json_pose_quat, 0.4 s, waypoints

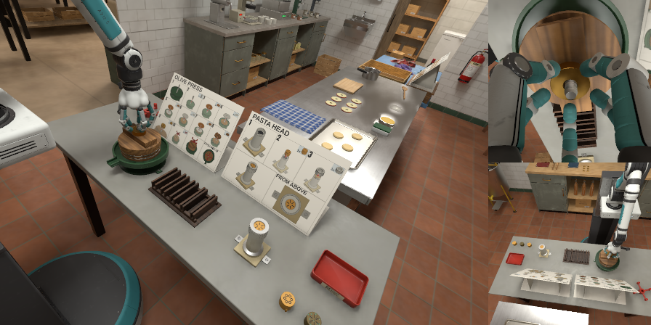R 465 -18 176, 0 0 -100, 41 -91 0, 51, tips 0 -31 147, 30 -10 146, 20 29 147, -20 28 146, -31 -10 147. Base. Camera -33 -778 739, 68 37 -63, 57 -81 14
{"arm": {"position": [0.465, -0.018, 0.176], "rotation": [0.002, 0.978, 0.208, 0.000], "gripper": 0.051, "thumb": [0.000, -0.031, 0.147], "index": [0.030, -0.010, 0.146], "middle": [0.020, 0.029, 0.147], "ring": [-0.020, 0.028, 0.146], "little": [-0.031, -0.010, 0.147]}, "base": [0.000, 0.000, 0.000]}

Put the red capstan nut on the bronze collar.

{"arm": {"position": [0.501, 0.059, 0.209], "rotation": [0.001, 0.959, 0.284, 0.001], "gripper": 0.082, "thumb": [0.000, -0.048, 0.147], "index": [0.046, -0.015, 0.146], "middle": [0.030, 0.041, 0.147], "ring": [-0.030, 0.041, 0.147], "little": [-0.047, -0.015, 0.147]}, "base": [0.000, -0.001, 0.000]}
